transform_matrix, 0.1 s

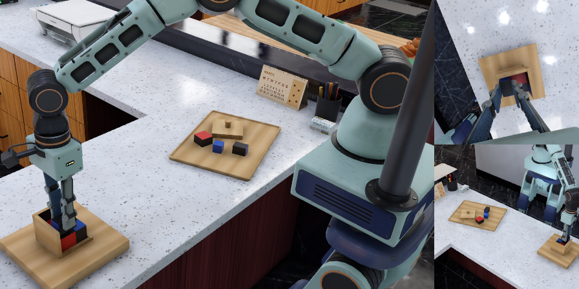R 449 459 121, 1 -1 -100, 100 1 1, 27. Base. Camera -278 881 793, 53 -67 -52, -75 -65 7
matrix: -0.011 1.000 0.006 0.449 1.000 0.011 -0.011 0.459 -0.011 0.006 -1.000 0.121; gripper: 0.027
base: 0.000 0.000 0.000

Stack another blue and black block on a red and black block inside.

matrix: -0.011 1.000 0.009 0.449 1.000 0.011 -0.008 0.461 -0.008 0.009 -1.000 0.111; gripper: 0.018
